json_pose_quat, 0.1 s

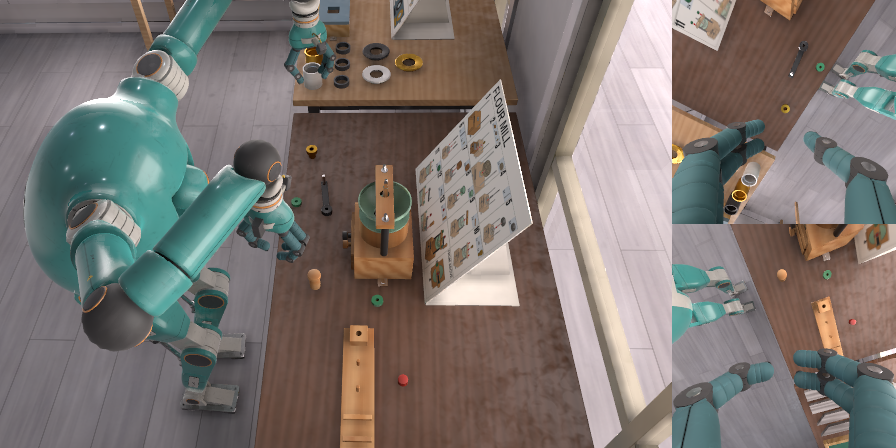R 386 -252 346, 0 0 -100, 96 -30 0, 19, tips 0 -19 129, 12 17 131, -12 17 130. L 419 300 320, 1 0 -100, -89 -45 -1, 42, tips 0 30 145, 12 -29 146, -12 -29 146. Base. Camera 549 -874 1221, -5 62 -79, 100 3 -3
{"right": {"position": [0.386, -0.252, 0.346], "rotation": [0.002, -0.805, -0.593, -0.001], "gripper": 0.019, "thumb": [0.000, -0.019, 0.129], "index": [0.012, 0.017, 0.131], "middle": [-0.012, 0.017, 0.130]}, "left": {"position": [0.419, 0.300, 0.320], "rotation": [0.003, -0.852, 0.524, -0.006], "gripper": 0.042, "thumb": [0.000, 0.030, 0.145], "index": [0.012, -0.029, 0.146], "middle": [-0.012, -0.029, 0.146]}, "base": [0.000, 0.000, 0.000]}

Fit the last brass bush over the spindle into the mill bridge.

{"left": {"position": [0.415, 0.307, 0.271], "rotation": [-0.001, -0.856, 0.516, -0.007], "gripper": 0.043, "thumb": [0.000, 0.031, 0.145], "middle": [-0.012, -0.030, 0.146]}}
